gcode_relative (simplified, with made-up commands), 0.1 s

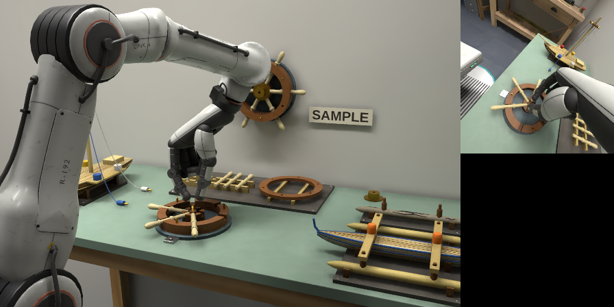R 537 -22 74, -15 -14 -98, 5 99 -14, 0, tips 30 57 177, 30 92 178, 8 51 103, -13 47 96, -28 48 88. Base. Camera -350 -477 436, 89 38 -27, 38 -92 -3

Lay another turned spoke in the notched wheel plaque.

G91 G1 X7.2 Y1.7 Z0.3 A0.3 B-0.1 C-6.3 S0.0
